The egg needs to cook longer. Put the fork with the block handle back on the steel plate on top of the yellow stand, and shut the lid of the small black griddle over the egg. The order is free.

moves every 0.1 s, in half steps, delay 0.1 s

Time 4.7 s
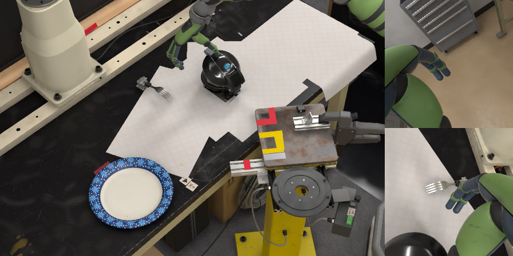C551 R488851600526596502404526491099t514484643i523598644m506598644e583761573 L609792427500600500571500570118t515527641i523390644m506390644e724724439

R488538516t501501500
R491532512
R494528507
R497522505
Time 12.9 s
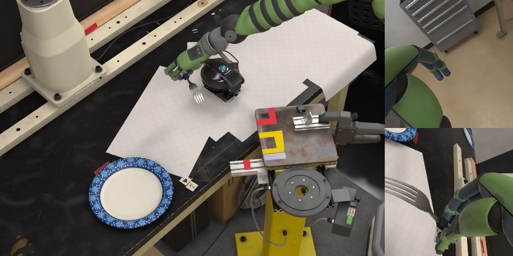C551 R483843578480589541406495466024t515524647i522563644m506564644e598742552 L609792427500600500571500570118t515527641i523390644m506390644e724724439

R573492454498524500500
R578494451498524500500
R587492445498522500500
R597494441499520498500
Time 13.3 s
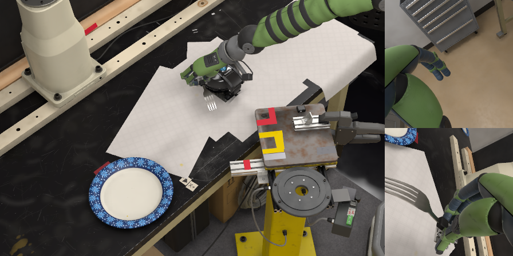C551 R498843569487590541402494481024t514524647i522563644m506564644e606737535 L609792427500600500571500570118t515527641i523390644m506390644e724724439

R604496435499518498500
R607496433499518498500
R609498432498518500500
R609500432498520500500
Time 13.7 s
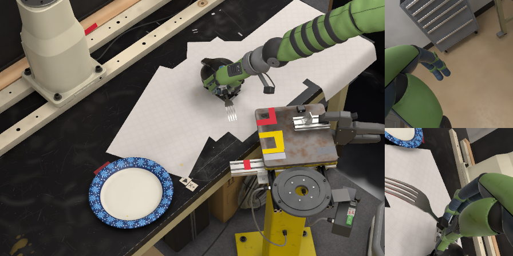C551 R515842559491591540401494491024t514524647i522563644m506564644e619734516 L609792427500600500571500570118t515527641i523390644m506390644e723724439

R609510432498520500500
R604520435500520498500
R589526446500516498500
R570524459500512498500t502517499i499486495m500493497
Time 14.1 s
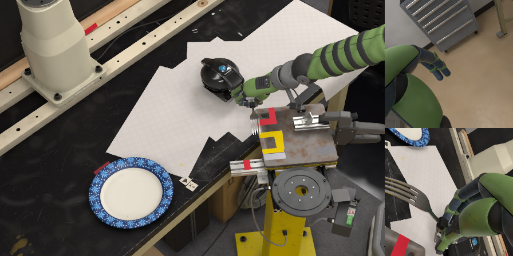C551 R534845547496592540400494503024t514524647i522563644m506564644e634738497 L609792427500600500571500570118t515527641i523390644m506390644e723724439

R541516477t502515500i499488496m500494498
R519508490t502511500i499490497m500495498
hold
hold
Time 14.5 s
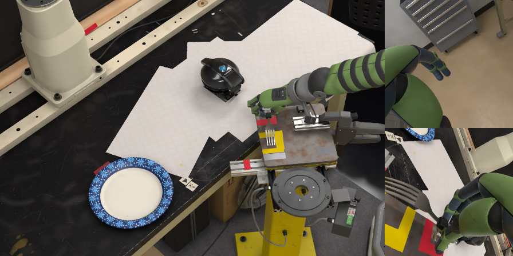C551 R541848543497592540400494507024t515524647i523563644m506564644e638740492 L609792427500600500571500570118t515527641i523390644m506390644e724724439

R502498500500502500500
hold
hold
R502512500498496501500
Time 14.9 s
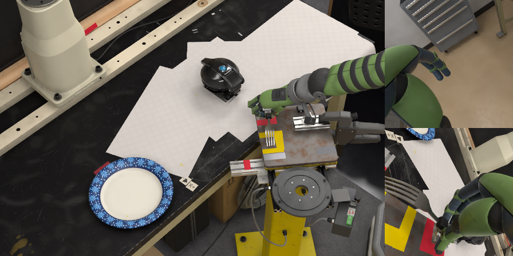C551 R541848543498592540400494508025t515524647i523563644m506564644e638740491 L609792427500600500571500570118t515527641i523390644m506390644e724724439

R504526501498492501500
R504534501496492501500
R504530501498494501500
R502522500
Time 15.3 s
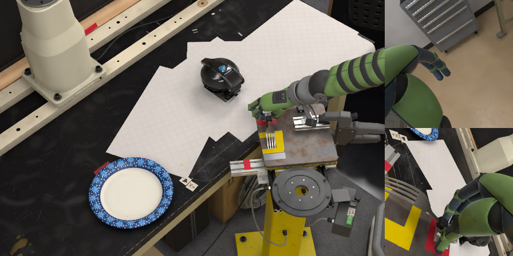C551 R541853542496592538400494504025t515524647i523563644m506564644e634737497 L609792427500600500571500570118t515527641i523390644m506390644e724724439

R502518500
R502510500
hold
Rt502513500i499489496
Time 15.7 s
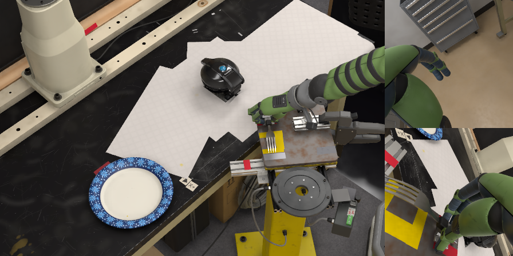C551 R541855542495592538400493503025t515524647i522563644m506564644e632737498 L609792427500600500571500570118t515527641i523390644m506390644e724724439

Rt502515500i499487496m499494498
Rt502518500i499486495m499493497
Rt501514500i499489496m500495498
Rt500505500i500496499m500498499
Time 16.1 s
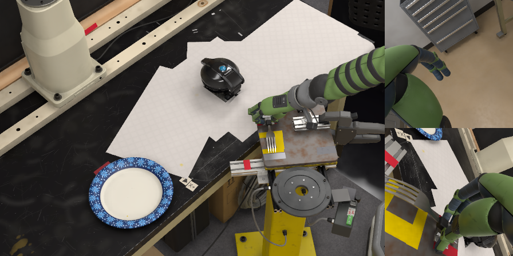C551 R541855542495592538400493503024t515524647i523563644m506564644e632737499 L609792427500600500571500570118t515527641i523390644m506390644e723724439

Rt500499500i500501500m500501500
Rt500498500i500502500m500502500
Rt500498500i500502500m500502500
Rt500498500i500503500m500502500
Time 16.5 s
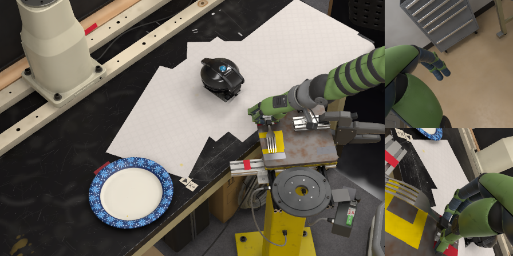C551 R541855542495592538400493503029t515522647i523564644m506566644e632737499 L609792427500600500571500570118t515527641i523390644m506390644e723724439

Rt500492500i500507500m500505500
Rt500484499i500514500m500510500
Rt500479498i500513500m500511500
Rt501482497i500506500m500506500
